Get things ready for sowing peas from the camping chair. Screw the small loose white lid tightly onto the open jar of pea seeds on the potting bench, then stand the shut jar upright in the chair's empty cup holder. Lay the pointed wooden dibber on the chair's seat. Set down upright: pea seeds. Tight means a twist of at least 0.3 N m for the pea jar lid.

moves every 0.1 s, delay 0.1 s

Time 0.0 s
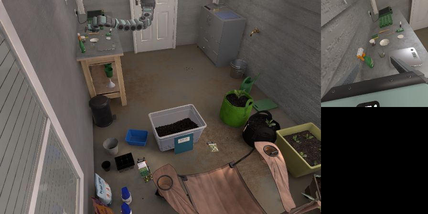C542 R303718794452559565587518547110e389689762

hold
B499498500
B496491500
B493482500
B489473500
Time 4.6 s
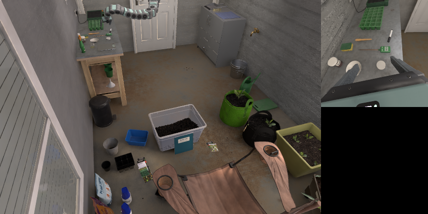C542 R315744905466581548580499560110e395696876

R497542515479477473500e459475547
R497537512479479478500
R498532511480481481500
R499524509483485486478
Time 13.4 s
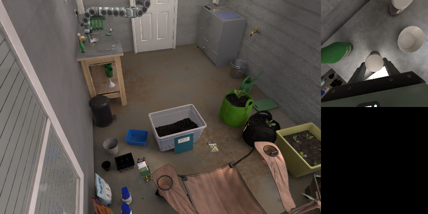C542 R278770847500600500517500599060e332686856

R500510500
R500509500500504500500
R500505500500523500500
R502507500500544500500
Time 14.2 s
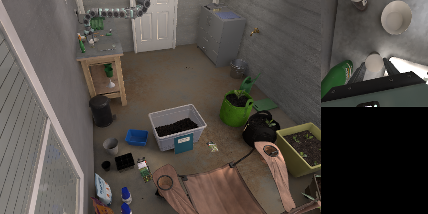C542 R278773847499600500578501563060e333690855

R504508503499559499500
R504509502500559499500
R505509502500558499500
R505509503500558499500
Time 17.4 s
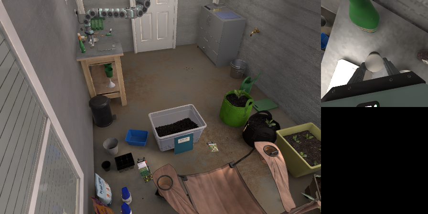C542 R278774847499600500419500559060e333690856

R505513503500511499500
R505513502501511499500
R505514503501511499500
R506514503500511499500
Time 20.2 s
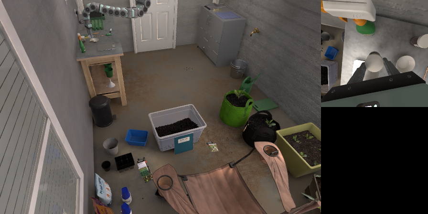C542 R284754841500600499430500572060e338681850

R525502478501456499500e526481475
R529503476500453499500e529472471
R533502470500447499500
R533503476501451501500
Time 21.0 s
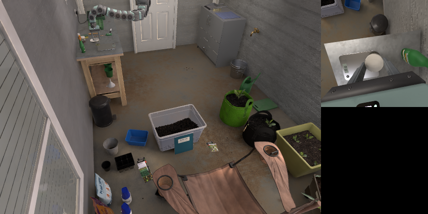C542 R304755825500600500408500461060e358684835

Re502477493
hold
hold
hold
B499503500
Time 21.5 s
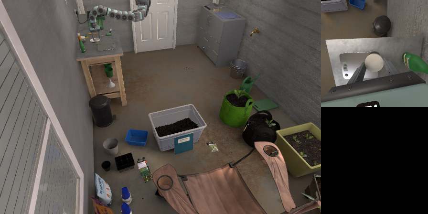C542 R306755824500600500410500456060e359685835

B498509500
B497515500
B496520500
B495525500
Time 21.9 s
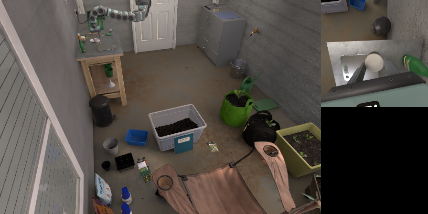C542 R308755820500600500410500456060e360685832

B495530500
B494534500
B493538500
B491543500
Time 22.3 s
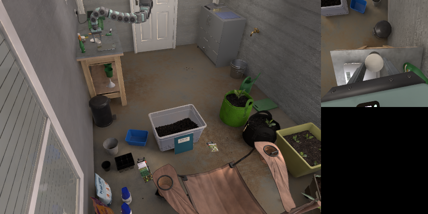C542 R314755807500600500410500456060e366685820

B491548500
B490552500
B490555500
B489558501
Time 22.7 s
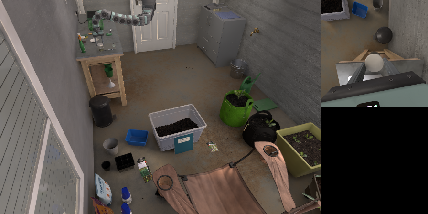C542 R323755787500600500410500456060e375685801

B488561501
B488563500
B488566500
B487568500
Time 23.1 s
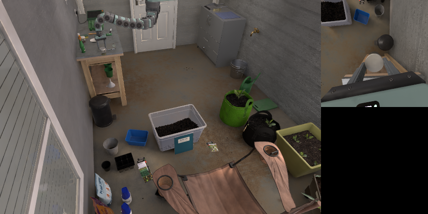C542 R336755763500600500410500456060e387685777

B487570500
B487571500
B486572500
B486572500
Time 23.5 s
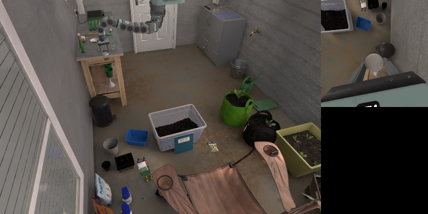C542 R350755734500600500410500456060e401685749

B486572500
B487572500
B487572501
B487570501
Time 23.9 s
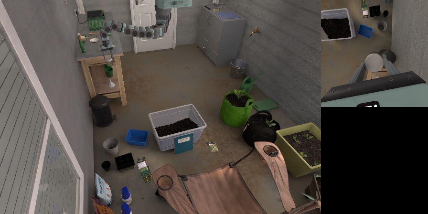C542 R364755705500600500410500456060e416685720

B487568500
B487567500
B488565500
B488562500
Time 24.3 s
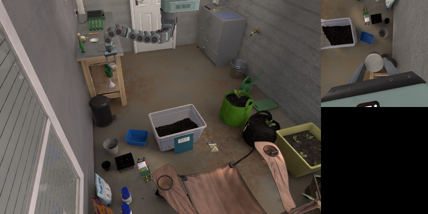C542 R378755677500600500410500456060e429685692

B489559500
B489556500
B490553500
B491549500
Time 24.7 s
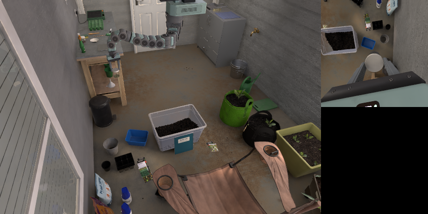C542 R389755654500600500410500456060e441685668

B492545500
B492540500
B493536500
B494531501
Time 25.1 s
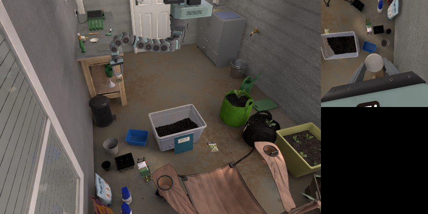C542 R398755636500600500410500456060e450685649

B495526501
B496521500
B497517499
B498512500
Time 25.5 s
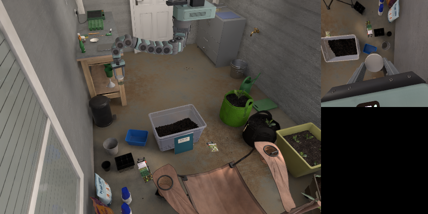C542 R403755626500600500410500456060e456685638

hold
B500502500
B499505500
B498510500
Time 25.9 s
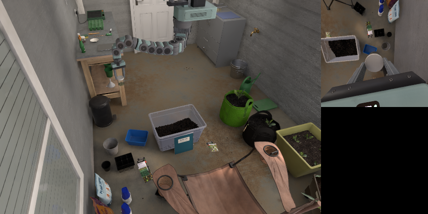C542 R404755624500600500410500456060e457685635

B497516500
B496521500
B495526500
B494531500
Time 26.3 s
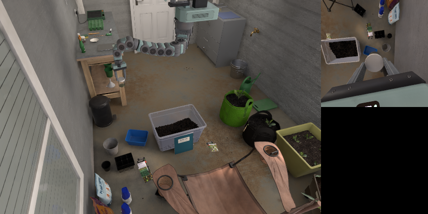C542 R408755617500600500410500455060e460685630

B493536500
B493540500
B492544500
B491548500
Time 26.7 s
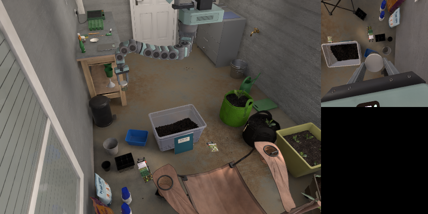C542 R415755602500600500410500455060e467685616

B490552500
B490555500
B489559500
B488562500
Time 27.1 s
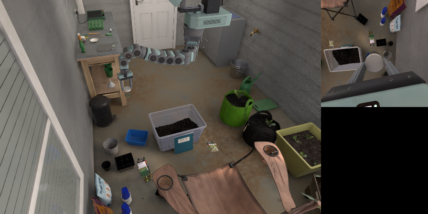C542 R425755581500600500410500455060e477685595

B488564500
B488566500
B487569500
B487570500
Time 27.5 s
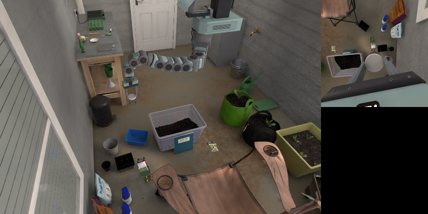C542 R438755555500600500410500455060e490685570

B487571500
B486572500
B486573500
B486572500
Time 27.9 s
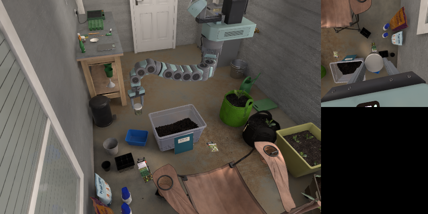C542 R453755526500600500410500455060e504685541

B487572500
B487571500
B487570500
B487568500
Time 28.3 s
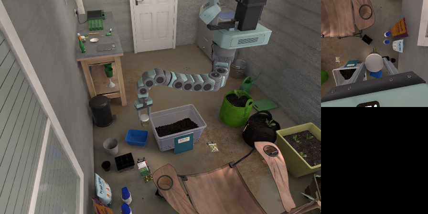C542 R467755497500600500410500455060e518685512

B488567500
B488565500
B488562500
B489558500
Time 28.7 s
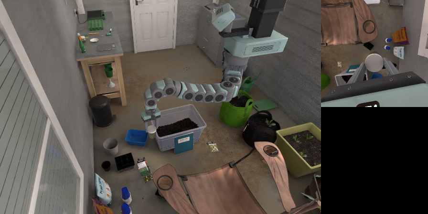C542 R480755470500600500410500455060e532685485

B490555499
B490552499
B491548500
B492544501
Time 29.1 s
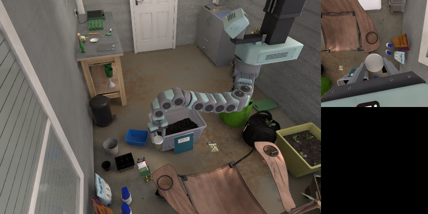C542 R491755449500600500410500456060e543685463

B493540500
B493535500
B494530500
B495525500
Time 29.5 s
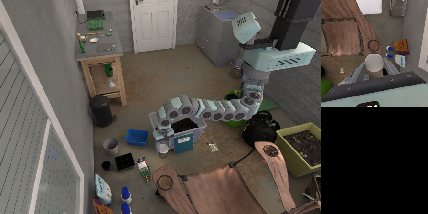C542 R498755433500600500410500456060e551685446

B496520500
B497515500
B498510500
B499505500
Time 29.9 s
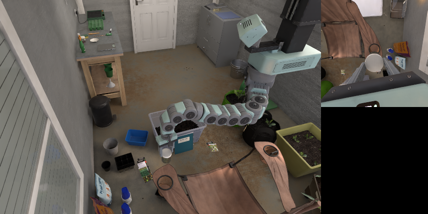C542 R502755426500600500410500456060e555685438

hold
hold
hold
hold
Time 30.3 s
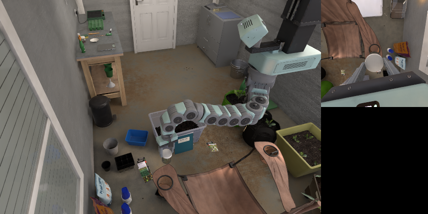C542 R502755426500600500410500456060e556685437

R500501500
R500504500e500504500
R500510500e500510500
R500517500e500517500
R500522500e500521500
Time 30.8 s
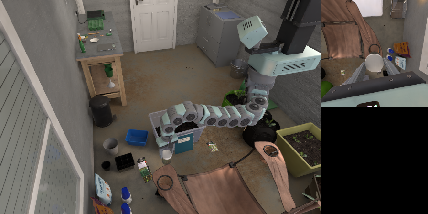C542 R502758426500600500410500456060e556687437

R500524500e501521499
R500525500e501523500
R501523500e501523500
R501521500e501522500
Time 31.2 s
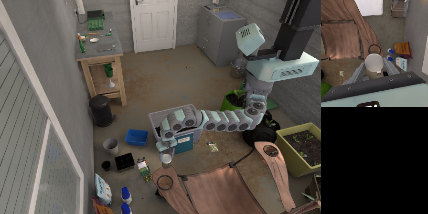C542 R502769425500600500410500456060e556696437

R500522500e500523500
R500523500e500523500
R500524501e500523500
R500523500e500524500
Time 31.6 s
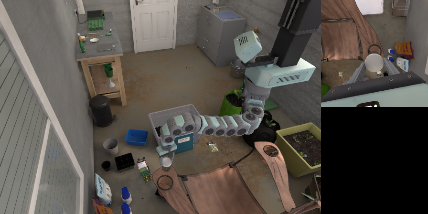C542 R502778426500600500410500456060e556706437

R500523500e500524500
R500522500e500523501
R500522500e500523500
R500521500e500522500
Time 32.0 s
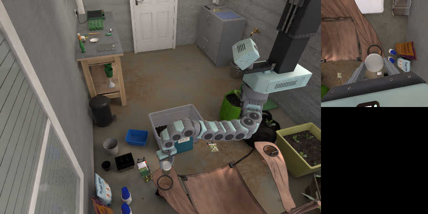C542 R502788426500600500410500456060e556716437

R500517500e500520500
R499511500e499513499
Re498508500
hold
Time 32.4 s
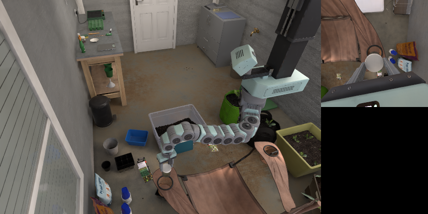C542 R503794426500600500410500456060e556724437

hold
hold
hold
R500501500
R500505500e501499497
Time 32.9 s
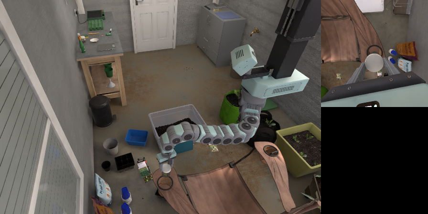C542 R502794426500600500410500456060e555725437

R500510500
R500520500
R500530502
R500537502
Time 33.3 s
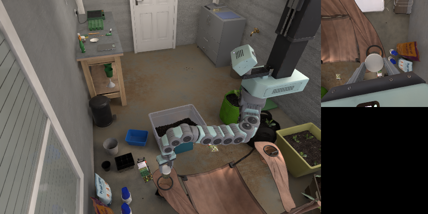C542 R502800426500600500410500455060e556726437

R499540502
R499540502
R500540502
R500538501
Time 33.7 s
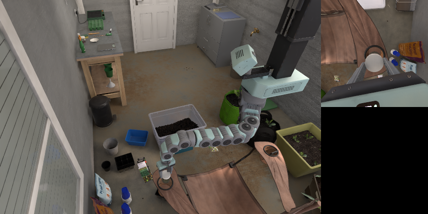C542 R502817426501600500410501455060e555733437

R500537501
R500536501
R500532501
R499526501
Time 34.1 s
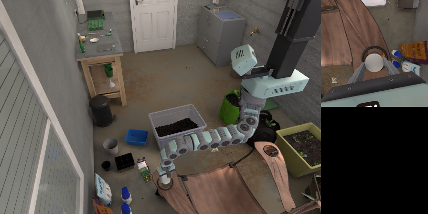C542 R502832427500600500410500455060e553740437

R500519501
R500511500
R499506499
hold
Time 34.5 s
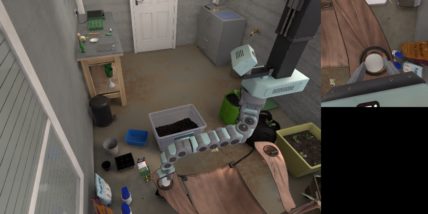C542 R502839427500600500410500455060e552745438

R500501500
Re497490499
hold
hold
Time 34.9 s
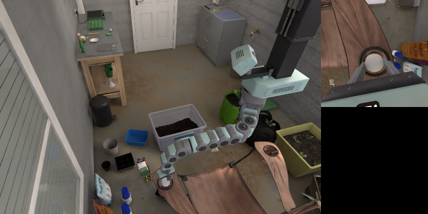C542 R502840427500600500410499456060e552744438

hold
R500500501
hold
hold
hold
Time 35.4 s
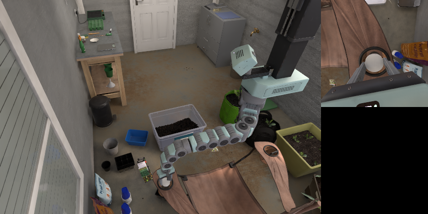C542 R502840427500600500410500456060e551742438

R500501501
R499502500
R499504500
R499505501
R500508501
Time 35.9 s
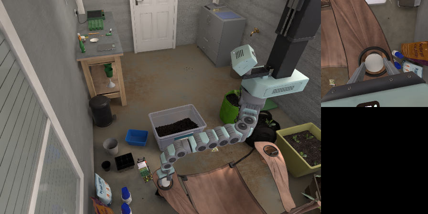C542 R502841427500600500410500456060e551743438

R500509500
R499509500
R499507500
R500505500
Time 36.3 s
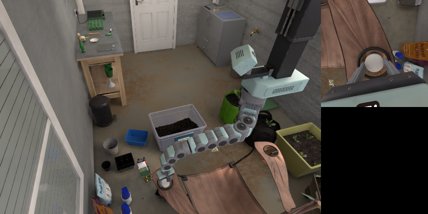C542 R502845427500600500410500456060e550746438

R501503499
hold
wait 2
R500501500
R500503500
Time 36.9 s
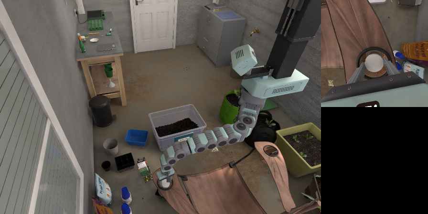C542 R502846427500600500410500456060e550746438

R500506500
R500509500
R499510500
R499510500
